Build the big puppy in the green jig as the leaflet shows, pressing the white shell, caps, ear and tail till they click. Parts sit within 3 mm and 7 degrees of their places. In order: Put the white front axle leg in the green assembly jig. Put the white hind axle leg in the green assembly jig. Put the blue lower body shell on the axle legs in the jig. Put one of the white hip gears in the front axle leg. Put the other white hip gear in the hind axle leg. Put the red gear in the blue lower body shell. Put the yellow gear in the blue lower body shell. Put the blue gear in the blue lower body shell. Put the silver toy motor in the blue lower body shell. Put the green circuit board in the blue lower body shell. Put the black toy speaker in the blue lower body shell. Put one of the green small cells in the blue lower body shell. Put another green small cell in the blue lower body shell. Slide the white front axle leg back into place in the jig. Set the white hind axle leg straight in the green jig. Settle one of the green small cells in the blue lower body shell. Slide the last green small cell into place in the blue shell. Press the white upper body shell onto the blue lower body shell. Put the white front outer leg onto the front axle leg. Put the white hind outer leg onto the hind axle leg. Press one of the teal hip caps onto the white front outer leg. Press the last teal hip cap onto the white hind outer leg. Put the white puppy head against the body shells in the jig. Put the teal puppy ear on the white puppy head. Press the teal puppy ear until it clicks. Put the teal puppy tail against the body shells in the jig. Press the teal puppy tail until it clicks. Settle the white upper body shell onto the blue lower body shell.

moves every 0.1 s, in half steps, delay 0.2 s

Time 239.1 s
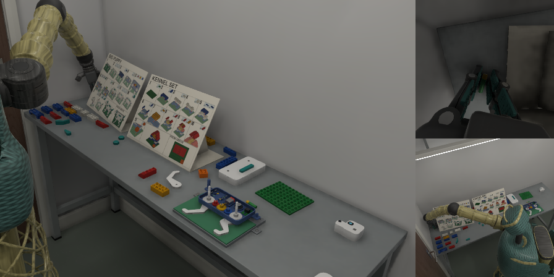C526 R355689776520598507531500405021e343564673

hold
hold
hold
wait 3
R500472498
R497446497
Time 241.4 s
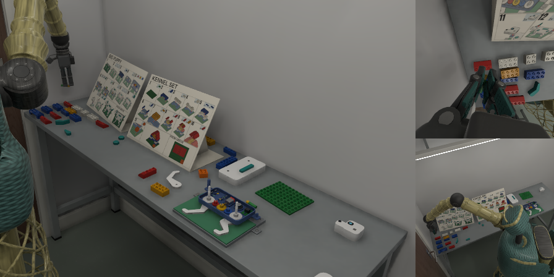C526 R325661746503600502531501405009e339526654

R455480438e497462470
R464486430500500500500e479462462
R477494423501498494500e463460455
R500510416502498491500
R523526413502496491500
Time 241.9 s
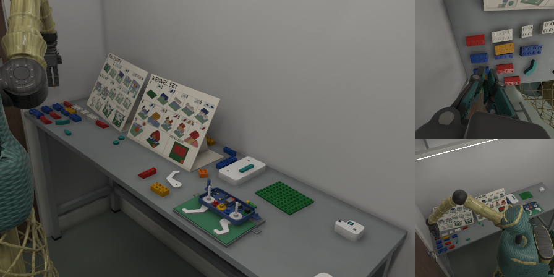C526 R313656728499600501532501405009e337515645

R542534413501494496500
R550536413500494498500
R555536414499494496500
R559534415500494492500
R561530417504492489500
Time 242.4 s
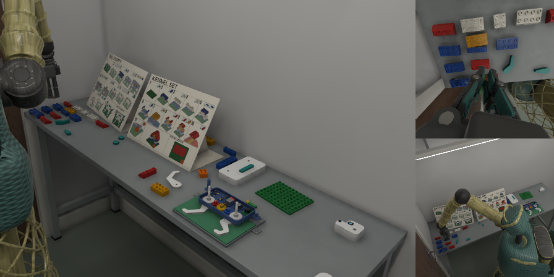C526 R322664704504600503536501407009e333507637

R562528419505492485500
R559526425505494485500
R549522436505496487500
R538516450504496491500
R527510465503498493500
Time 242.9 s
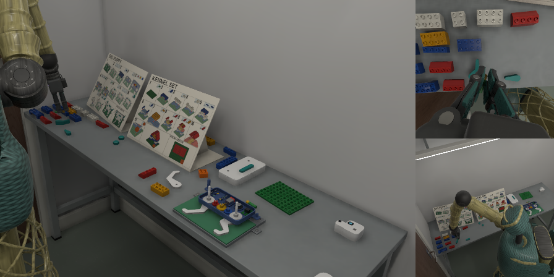C526 R339672683515599507542501409009e327504632

R515506482
R503502495500500498500
hold
hold
hold
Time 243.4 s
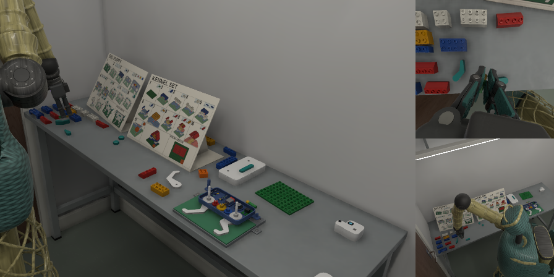C526 R344675677519598509543500410009e321505630

B500500497
B499500490
B498500482
B497500475
R502500500 B496500468
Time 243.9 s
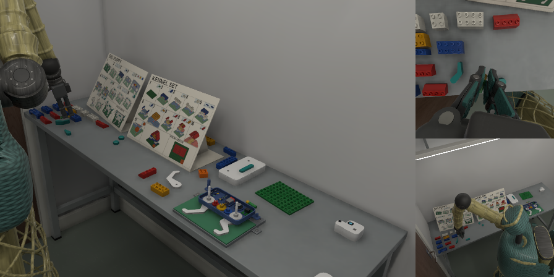C526 R347675676519598509542500409009e322505630

R502500500 B495500461
B494500454
R502498498 B494500448
B493500442
B492500437
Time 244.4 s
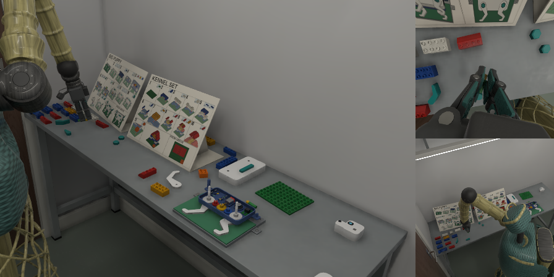C526 R375675665520598506526500403009e343505624

B492501432
R502498498 B491501428
B491501425
B491501423
B490501421
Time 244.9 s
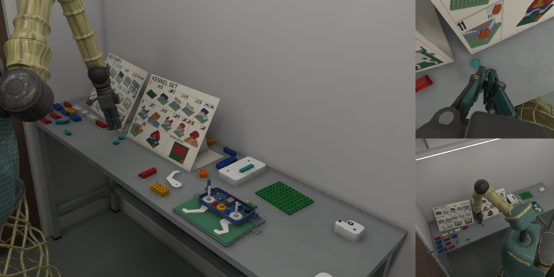C526 R414675640521598500500500400009e373505608

B490501418
B490501417
B490501417
B490501417
B490501419
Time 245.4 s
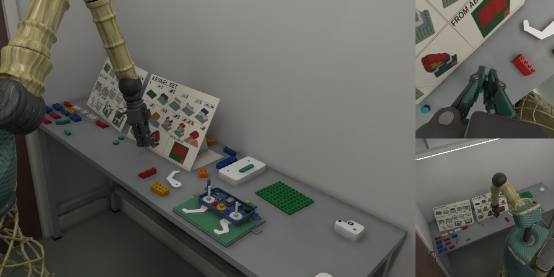C526 R446675603520598495472500404009e395505587

B490501421
B491501423
B491501426
B491501430
B492501434
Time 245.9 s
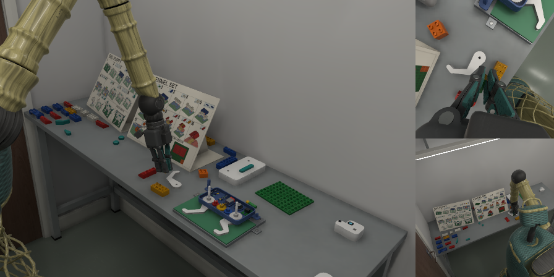C526 R468675554517598489444500417009e415505553

B493501438
B493501444
R498500502 B494501450
R498500502 B495500456
B496500463
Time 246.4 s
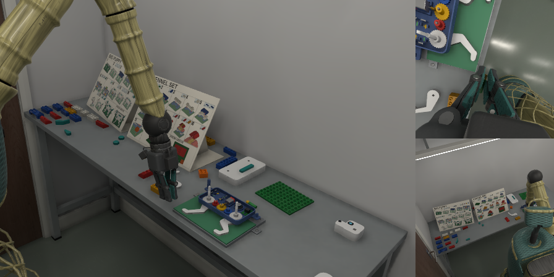C526 R475675512514598485426500432009e423505523

B496500469
B497500476
R498498502 B498500483
B499500490
R501500504
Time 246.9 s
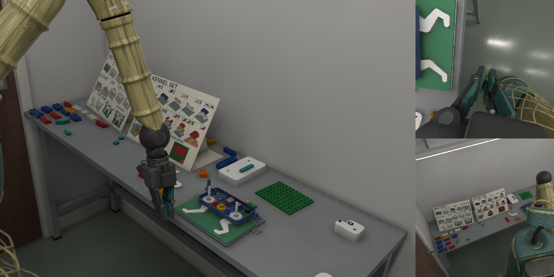C526 R474675491512598484419500442009e424505507

hold
hold
hold
R518492518500498500500
R539484538500496500500
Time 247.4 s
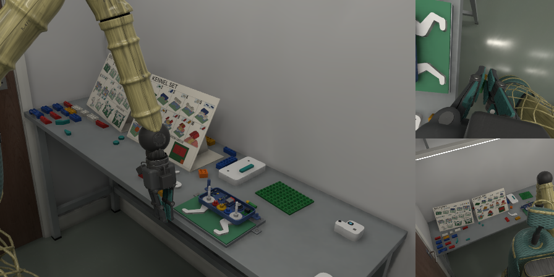C526 R474675490512598483418500443009e424505505

R557478555500494500500
R565474563500494500500
R570472566500492500500
R570472566500492500500
R571474568500492498500e512514508
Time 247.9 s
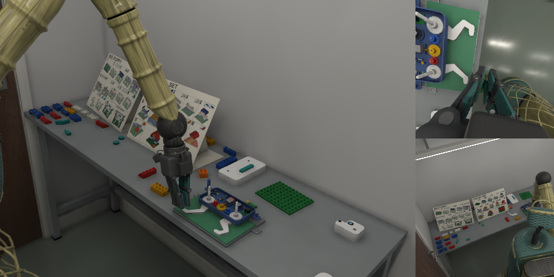C526 R487669503512598484421500439009e423506507

R571476568502492498500e516516507
R570482564502494500500e519522510
R565486563500494500500e521526512
R555494555500494498500e521528512
R545502545502494498500e519526512
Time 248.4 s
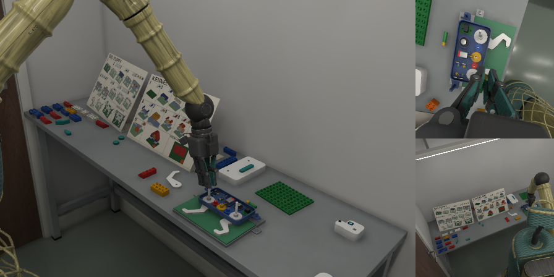C526 R508663523513598484425499433009e428512510

R531512530
R520522518
R510542510500498500500
R503554505
R502550502
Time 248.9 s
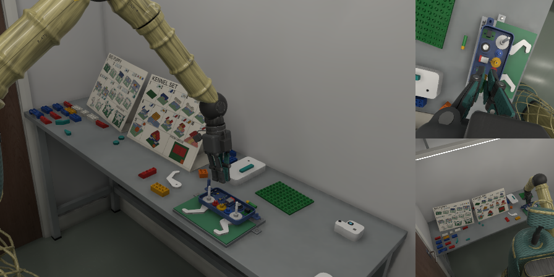C526 R516666530514598485427500431009e432518513

R500534500
R498516498
hold
hold
hold
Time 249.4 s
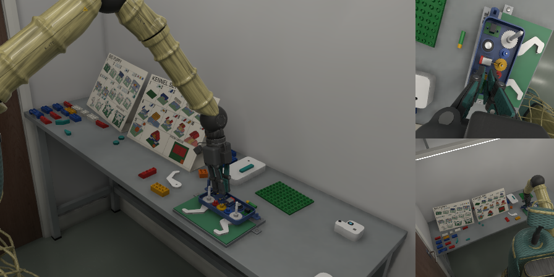C526 R516676531514598485428500431009e437525516

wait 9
R500500498
hold
hold
hold
R500502500
R498506502
R498510502
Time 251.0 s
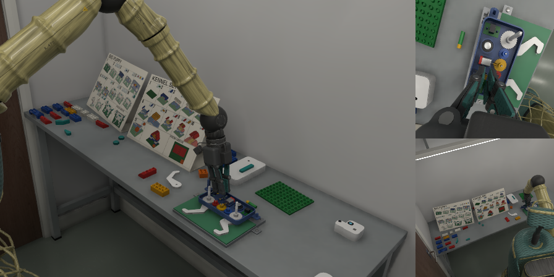C526 R516676530514598485428500431009e437525516

R498510502
R498510500
R496512501
R497512503500500498500
R498510502
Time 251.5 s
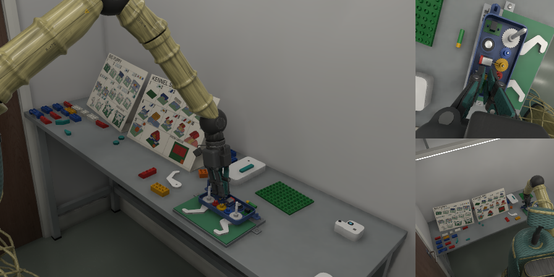C526 R516679531514598485428500431009e437527517

R500510500
R500514500
R500500500
hold
hold
